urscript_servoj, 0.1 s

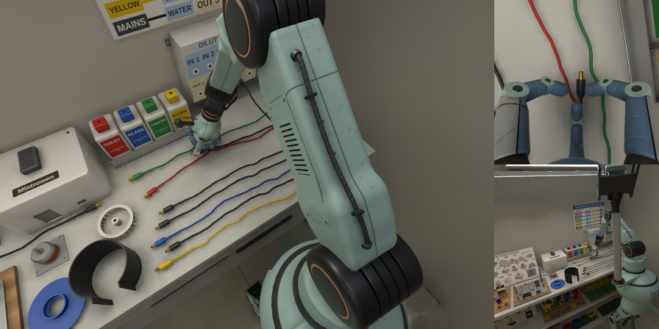R joints 4 41 101 43 37 2, 520 61 37, 8 40 -91, 75 -63 -20, 27, tips 0 -21 132, 18 11 132, -19 11 132. Torso joints 307. Base. Head -32 58. Camera 29 173 695, 45 -28 -85, -53 -85 0
servoj([0.0746, 0.7092, 1.7706, 0.7451, 0.6486, 0.0357])
rq_move(207)
set_thumb([0.000, -0.021, 0.132])
set_index([0.018, 0.011, 0.132])
set_middle([-0.019, 0.011, 0.132])
set_torso([0.307])
set_base([0.000, 0.000, 0.0000])
set_head([-0.5568, 1.0114])

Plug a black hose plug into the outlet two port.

servoj([0.0223, 0.7206, 1.7764, 0.7744, 0.6125, 0.0535])
set_index([0.019, 0.011, 0.132])
set_base([0.000, 0.000, 0.0001])
